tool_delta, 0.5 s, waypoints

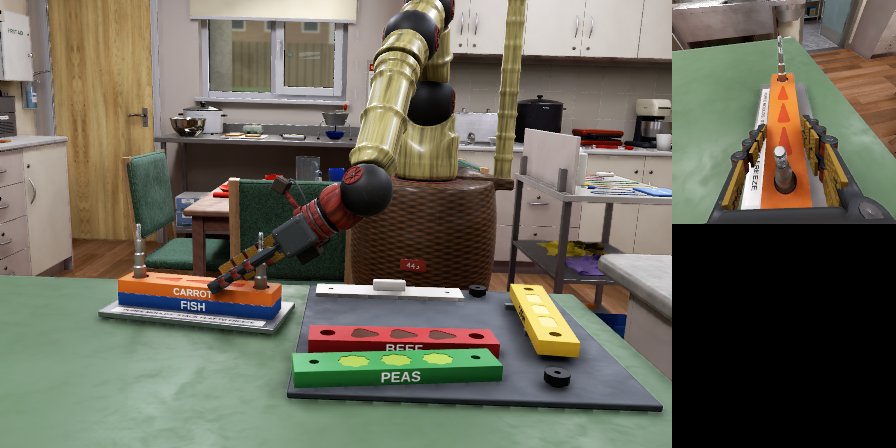R -172 295 970, -80 57 16, 20 1 98, 55. Base. Camera 363, 1 20 98, 100 -3 0

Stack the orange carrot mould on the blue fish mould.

R499500500500499500511 B500500500
